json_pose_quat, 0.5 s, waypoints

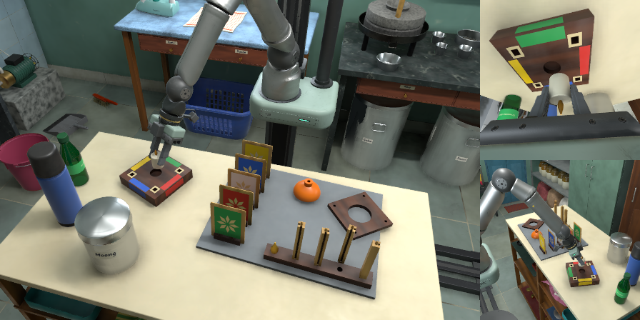R 551 -284 103, 44 -24 -86, 49 87 0, 34. Camera 1318 181 884, -71 -19 -67, -26 96 1
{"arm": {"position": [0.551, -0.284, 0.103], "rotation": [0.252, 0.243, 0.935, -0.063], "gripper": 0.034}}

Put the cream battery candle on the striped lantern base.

{"arm": {"position": [0.547, -0.298, 0.079], "rotation": [0.253, 0.244, 0.934, -0.066], "gripper": 0.000}}
